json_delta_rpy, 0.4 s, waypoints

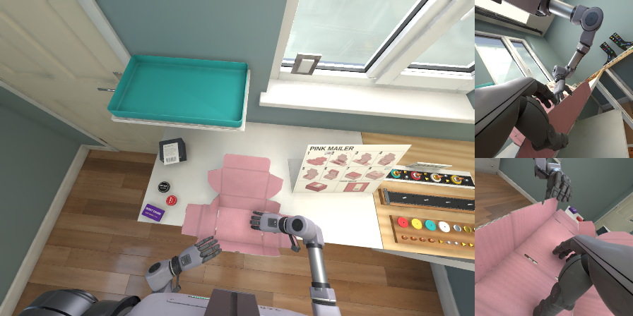R 213 -125 795, 2 3 -100, -2 100 3, 96, tips 15 -11 123, 26 105 124, 5 106 125, -16 106 122, -40 102 103. L 88 95 838, 39 -63 -67, -35 57 -74, 59, tips 15 -10 124, 24 -84 125, 5 -84 125, -14 -85 122, -36 -85 109. Base. Head 7 69. Camera 216 7 1644, 36 4 -93, 12 -99 0

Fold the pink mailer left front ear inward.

{"right": {"position": {"x": -3.8, "y": -1.6, "z": -10.5}, "rotation": {"roll": -1.1, "pitch": 0.6, "yaw": -0.3}, "thumb": {"thumb_x": 3.4, "thumb_y": 2.3, "thumb_z": 0.3}, "index": {"index_x": 0.1, "index_y": 0.0, "index_z": 0.0}, "middle": {"middle_x": 0.0, "middle_y": -3.0, "middle_z": 2.0}, "ring": {"ring_x": -0.2, "ring_y": -0.2, "ring_z": 0.0}, "little": {"little_x": 0.0, "little_y": 0.8, "little_z": -0.1}}, "left": {"position": {"x": 27.5, "y": 29.7, "z": -10.1}, "rotation": {"roll": 1.5, "pitch": 1.0, "yaw": 11.6}, "grip": 0.85, "thumb": {"thumb_x": 0.0, "thumb_y": 12.4, "thumb_z": 0.1}, "index": {"index_x": 1.2, "index_y": -12.7, "index_z": 0.1}, "middle": {"middle_x": 0.0, "middle_y": -12.6, "middle_z": 0.0}, "ring": {"ring_x": -1.2, "ring_y": -12.2, "ring_z": 0.0}, "little": {"little_x": -2.5, "little_y": -10.2, "little_z": -2.6}}, "base": {"forward": 0.0, "left": 0.1, "turn_left": 0.0}}
